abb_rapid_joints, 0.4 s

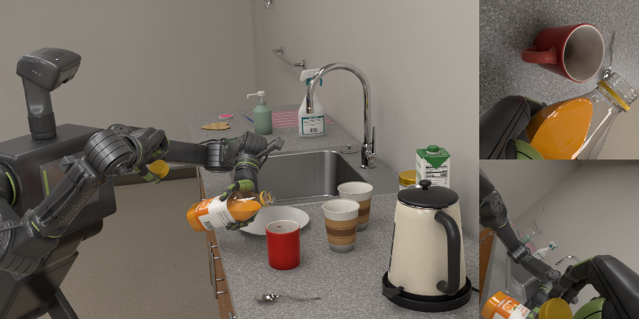R joints 83 20 -32 66 127 -98 -60, 471 -54 298, -9 62 -78, -46 67 58, 33, tips 15 23 124, 24 69 125, 6 72 125, -10 43 56, -22 41 51. L joints 49 62 -35 108 106 -66 114, 478 167 129, 5 -100 -6, -42 -8 91, 49, tips 12 -15 124, 22 -81 125, 4 -77 130, -12 -83 121, -27 -87 110. Torso joints 374. Camera 1398 -938 696, -60 75 -29, 79 61 -7
T_ROB_R: MoveAbsJ [82.5,20.2,-31.7,65.5,126.8,-98.1,-59.8], vmax, fine, tool0;
T_ROB_R: g_MoveTo 33.0;
T_ROB_R: Set_thumb [14.9,22.9,124.3];
T_ROB_R: Set_index [24.3,69.4,125.1];
T_ROB_R: Set_middle [6.2,72.4,125.1];
T_ROB_R: Set_ring [-10.1,43.1,56.0];
T_ROB_R: Set_little [-21.7,41.5,51.1];
T_ROB_L: MoveAbsJ [48.8,61.5,-35.1,108.0,106.3,-66.3,113.8], vmax, fine, tool0;
T_ROB_L: g_MoveTo 48.7;
T_ROB_L: Set_thumb [12.5,-15.2,123.6];
T_ROB_L: Set_index [21.5,-80.8,124.8];
T_ROB_L: Set_middle [3.8,-77.0,129.7];
T_ROB_L: Set_ring [-12.4,-82.7,121.3];
T_ROB_L: Set_little [-27.3,-86.6,109.8];
Set_torso [374.2];

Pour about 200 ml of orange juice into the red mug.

T_ROB_R: MoveAbsJ [82.5,20.2,-31.7,65.6,126.8,-98.1,-59.7], vmax, fine, tool0;
T_ROB_R: g_MoveTo 18.0;
T_ROB_R: Set_thumb [16.3,40.2,120.2];
T_ROB_R: Set_index [23.3,61.9,123.3];
T_ROB_R: Set_middle [5.8,63.8,122.3];
T_ROB_R: Set_ring [-10.2,43.4,55.8];
T_ROB_R: Set_little [-21.0,40.6,51.8];
T_ROB_L: MoveAbsJ [49.3,61.4,-35.2,107.9,106.4,-66.9,114.3], vmax, fine, tool0;
T_ROB_L: g_MoveTo 34.1;
T_ROB_L: Set_thumb [20.4,-65.6,103.8];
T_ROB_L: Set_index [20.5,-51.5,118.7];
T_ROB_L: Set_middle [4.9,-42.8,117.3];
T_ROB_L: Set_ring [-12.7,-77.0,120.8];
T_ROB_L: Set_little [-27.3,-85.5,110.1];
